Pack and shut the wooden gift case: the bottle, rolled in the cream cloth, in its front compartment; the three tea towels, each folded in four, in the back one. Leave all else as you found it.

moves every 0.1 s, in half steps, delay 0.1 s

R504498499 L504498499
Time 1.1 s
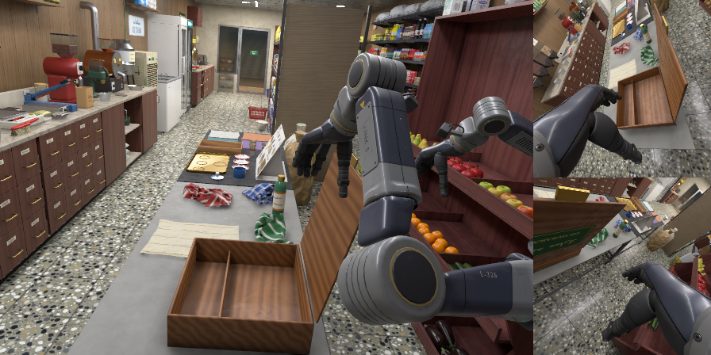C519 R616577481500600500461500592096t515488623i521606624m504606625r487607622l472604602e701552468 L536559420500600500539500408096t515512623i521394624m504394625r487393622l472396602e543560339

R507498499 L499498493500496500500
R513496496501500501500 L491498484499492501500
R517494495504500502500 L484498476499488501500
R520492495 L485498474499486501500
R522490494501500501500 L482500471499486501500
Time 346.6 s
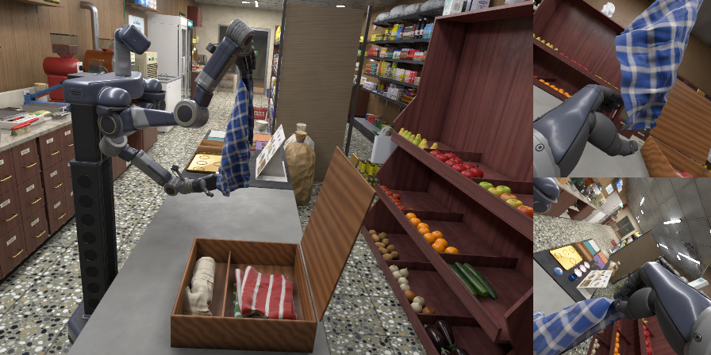C519 R482524602523585547477457588000t515537625i521549625m504547626r488547622l473551609e443556554 L465639599565508425429542443070t514496624i521411626m504411626r488410622l472409608e352605616

L518502481e506524510
L515500484e507518507
L511500488e507512505
L505498493e505508503
Le503502500
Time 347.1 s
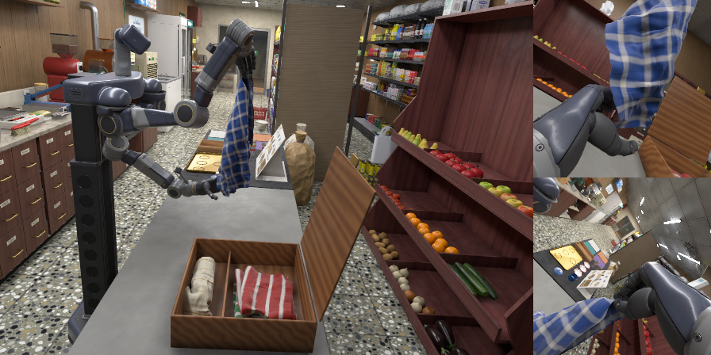C519 R482524602523585547477457588000t515537625i521549625m504547626r488547622l473551609e443556554 L470639594565508425429542443070t514496624i521411626m504411626r488410622l472409608e353610618

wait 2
Lt501494500i500503500m500504500r500504500l500506501
Li500504500m500505500l500507501
Lt500494500m500505500r500504500l500506500
Lt500495500i500504500m500505500r500505500l500504500
Lt500495500i500504500m500505500r500505500l500504500
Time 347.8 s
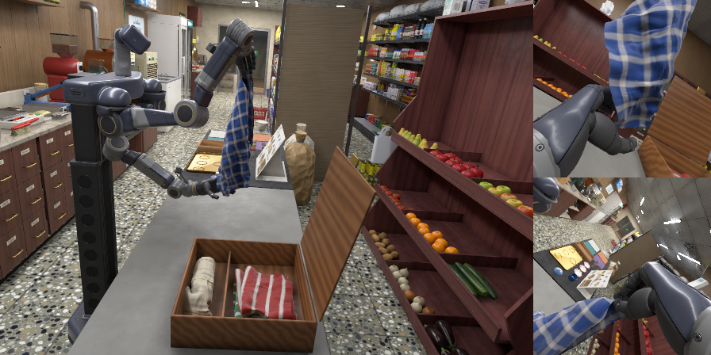C519 R482524602523585547477457588000t515537625i521549625m504547626r488547622l473551609e443556554 L470639594565508425429542443059t515490624i521415626m504416626r488415622l473417609e353610618

Lt500496500i500504500m500505500r500505500l500505500
Lt500496501i500505500m500505500r500505500l500504500
Lt500496501i500505500m500505500r500505500l500504500
Lt500496500i500505500m500506500r500505500l500505500
Lt500495500i500506500m500506500r500505500
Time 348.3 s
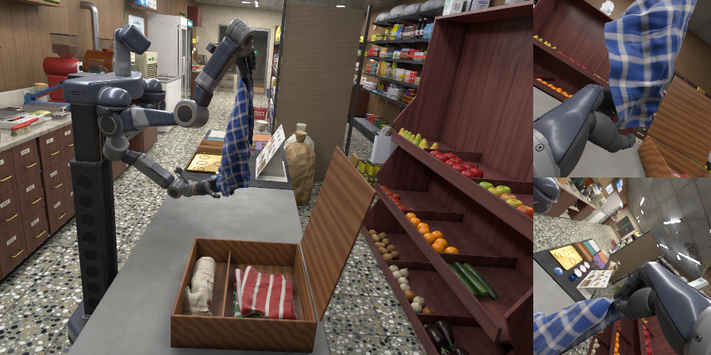C519 R482524602523585547477457588000t515537625i521549625m504547626r488547622l473551609e443556554 L470639594565508425429542443045t515483625i521422626m504424626r488423622l473423609e353610618

Lt500495500i500506500m500506500r500506500l500505500
Lt500495500i500506500m500506500r500506500l500505500
Lt500495500i500506500m500506500r500506500l500505500
Lt500494500i500506500m500506500r500506500l500505500
Lt500494500i500506500m500506500r500506500l500505500
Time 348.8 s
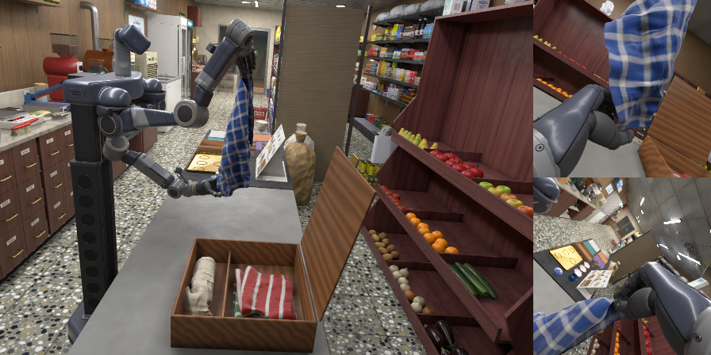C519 R482524602523585547477457588000t515537625i521549625m504547626r488547622l473551609e443556554 L470639594565508425429542443028t515476625i521432626m504434626r488432622l473431609e353610618

Lt500494500i500506500m500506500r500506500l500505500
Lt499494500i500507500m500506500r500506500l500505500
Lt499494500i500507500m500506500r500506500l500505500
Lt500494499i500507499m500506499r500506500l500505500
Lt500494499i500507499m500506499r500506500l500505500
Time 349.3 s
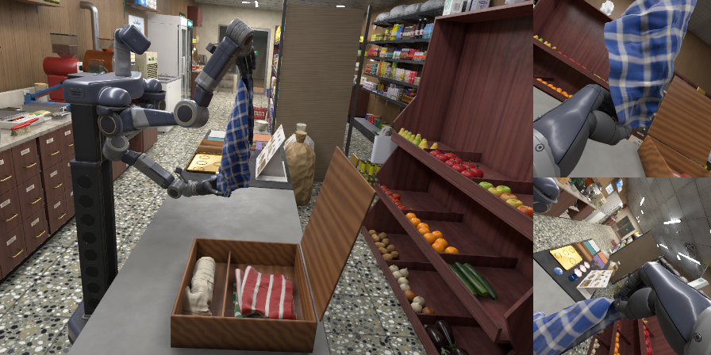C519 R482524602523585547477457588000t515537625i521549625m504547626r488547622l473551609e443556554 L470639594565508425429542443008t515467625i521442626m504444626r488442622l472439609e353610618

Lt500494500i500506500m500506500r500506499l500505500
Li500505500m500505500r500506499l500506500
Lt500496500i500506499m500505500r500506500l500506500
Lt500493499l500506500
Lt500492499
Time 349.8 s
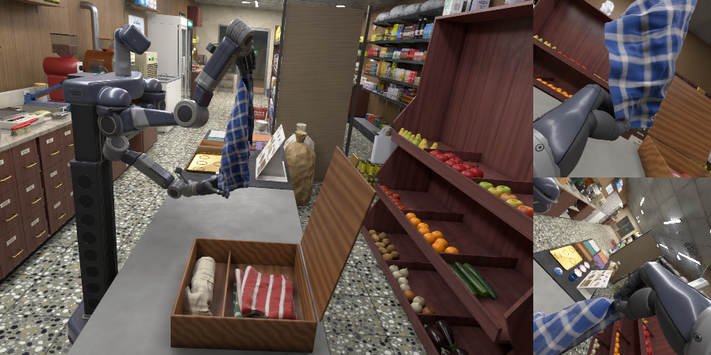C519 R482524602523585547477457588000t515537625i521549625m504547626r488547622l473551609e443556554 L470639594565508425429542443000t515462625i522449626m504451626r488451622l472448610e353610618

Lt501491497i499505498
Lt501483494i498510496m501506497
Lt502476490i498514494m501508496
hold
hold
hold
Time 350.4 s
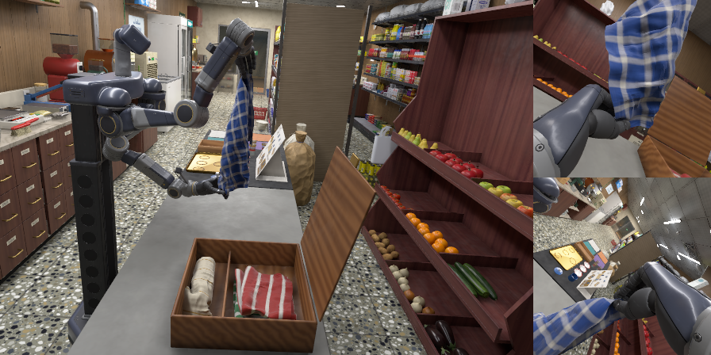C519 R482524602523585547477457588000t515537625i521549625m504547626r488547622l473551609e443556554 L470639594565508425429542443000t515459625i524449626m503452626r488453622l472451609e353610618

Lt502478491
hold
hold
hold
hold
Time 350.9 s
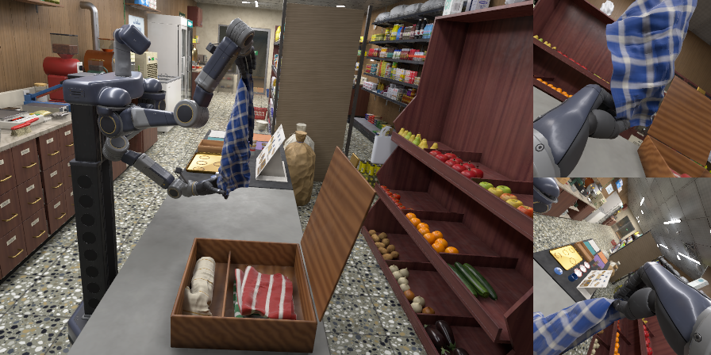C519 R482524602523585547477457588000t515537625i521549625m504547626r488547622l473551609e443556554 L470639594565508425429542443000t515459625i524449626m503452626r488453622l472451609e353610618

hold
hold
hold
hold
hold
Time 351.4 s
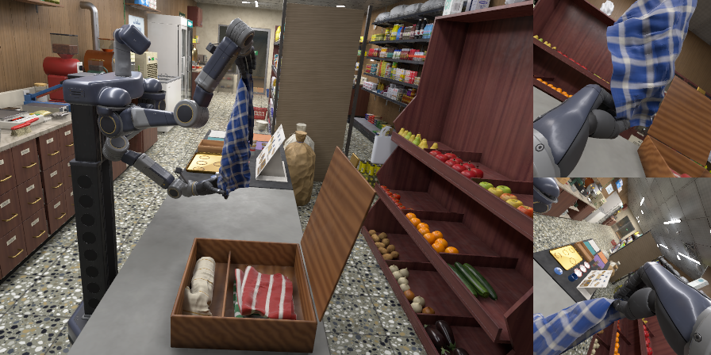C519 R482524602523585547477457588000t515537625i521549625m504547626r488547622l473551609e443556554 L470639594565508425429542443000t515459625i524449626m503452626r488453622l472451609e353610618

hold
hold
hold
hold
hold
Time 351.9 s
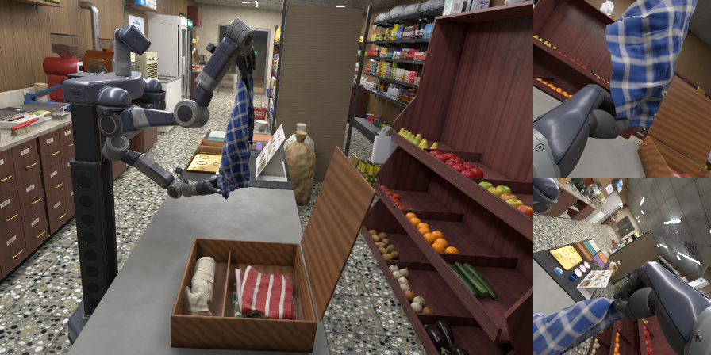C519 R482524602523585547477457588000t515537625i521549625m504547626r488547622l473551609e443556554 L470639594565508425429542443000t515459625i524449626m503452626r488453622l472451609e353610618

hold
hold
hold
hold
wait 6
R497502503 L499498514499502501500e495516512
